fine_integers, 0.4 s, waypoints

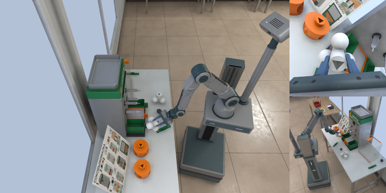R 258 -482 192, 21 -72 -66, -39 -68 62, 41. Base. Camera 1153 -323 1547, -63 -17 -76, -26 97 -1
25806,-48188,19166,23072,-3733,4472,4145,0,0,0

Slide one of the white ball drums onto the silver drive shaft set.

21139,-51146,20988,18975,-1370,4336,3174,-2,0,0
